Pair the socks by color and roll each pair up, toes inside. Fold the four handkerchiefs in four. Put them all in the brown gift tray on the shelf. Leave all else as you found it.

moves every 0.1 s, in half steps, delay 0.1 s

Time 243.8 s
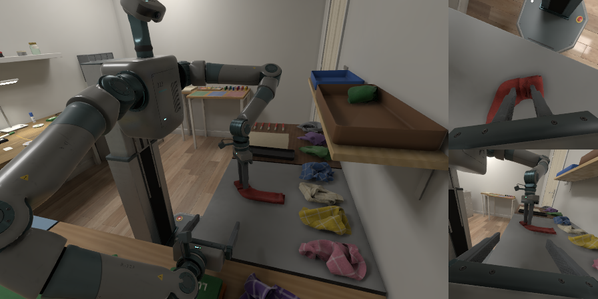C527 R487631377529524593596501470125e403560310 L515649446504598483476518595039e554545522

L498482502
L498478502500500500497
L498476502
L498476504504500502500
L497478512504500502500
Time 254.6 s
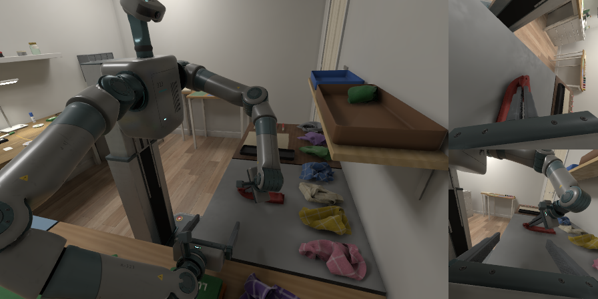C527 R487631377529524593596501470125e403559310 L518647438481567572483426565005e529557462

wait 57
L500498500494502498510
L500500500488502497508
L502500498475500494500
L502500496465500490509
L502500494459500489500
L501498490457500489512e544446555
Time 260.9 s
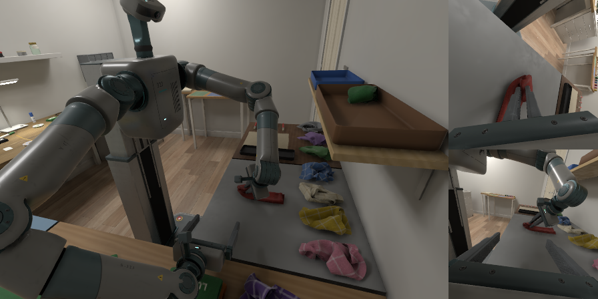C527 R487631377529524593596501470125e403559310 L518648437485578560480438576022e536549471

L501500488459500491500
L503498486459500491510
L503498486457500491500
L503498486457498489507
L501496490457498491500
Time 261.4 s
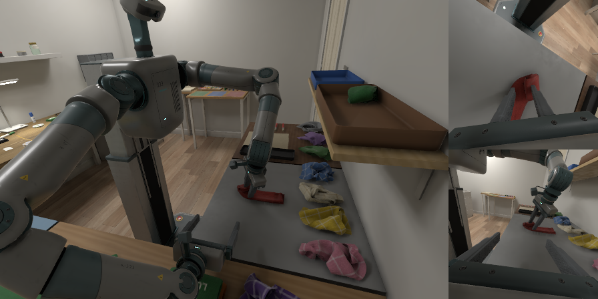C527 R487631377529524593596501470125e403559310 L519648434492594532477467591050e545540484

L501494492459500491503
L500488496463500493500
L498482502469500492500
L497472508475500494500
L495466512482500495503
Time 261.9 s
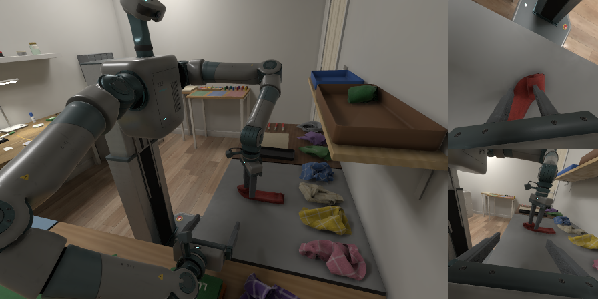C527 R487631377529524593596501470125e403559310 L519646432499600505475495597053e550535497

L493462515486500497500
L495464516488500499500
L497468514490500499500
L497478512494500498500
L497486508496500498500
